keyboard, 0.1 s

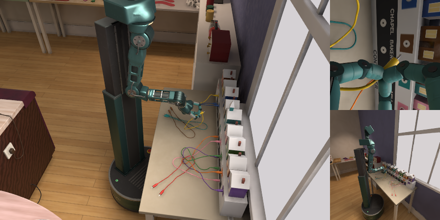R 243 1158 1236, 81 59 8, 52 -64 -56, 1, tips 0 -10 137, 5 3 134, -9 5 137. Base. Camera 1309, 1 67 74, 100 -2 0

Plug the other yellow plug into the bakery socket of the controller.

> d2 f9 s1 i4 e5 x1
